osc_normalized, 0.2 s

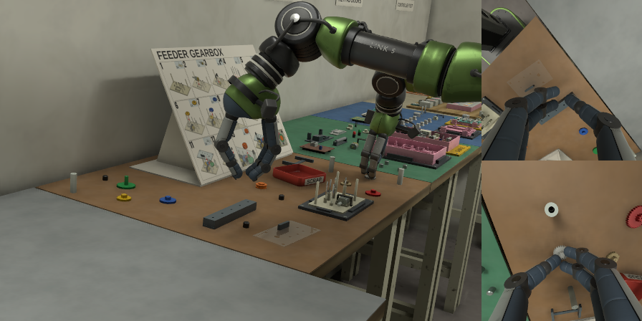R 375 -258 22, 13 12 -98, -6 99 11, 0, tips 0 -10 145, 12 12 148, -12 4 145. L 405 283 118, 0 0 -100, 71 71 0, 8, tips 0 13 146, 12 -12 146, -12 -12 147. Base. Camera -87 1169 391, 48 -84 -25, -86 -51 9

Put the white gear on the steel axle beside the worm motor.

[0.001, -0.004, 0.073, 0.000, 0.000, 0.000, 1.00, 0.000, 0.000, 0.000, 0.000, 0.000, 0.000, 0.000, 0.000, 0.000, 0.000, 0.000, 0.000, 0.000, 0.000, 0.000, 0.87, 0.000, 0.000, 0.000, 0.000, 0.000, 0.000, 0.000, 0.000, 0.000, 0.000, 0.000, 0.000]
